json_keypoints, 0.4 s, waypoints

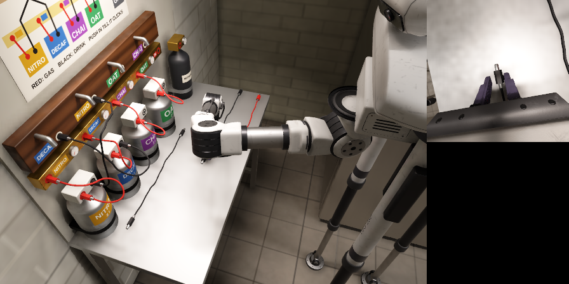R 690 -104 19, 3 41 -91, 100 -5 1, 28. Base. Camera 357 671 987, 25 -64 -73, -95 -32 -4
{"arm": {"points": [687.0, -153.6, 128.6, 666.6, -103.2, 19.0, 714.1, -105.8, 19.4]}, "base": [0.0, 0.0, 0.000]}

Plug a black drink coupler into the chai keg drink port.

{"arm": {"points": [687.6, -154.3, 128.3, 681.1, -104.6, 18.8, 701.0, -105.7, 18.9]}, "base": [-0.1, 0.2, 0.000]}
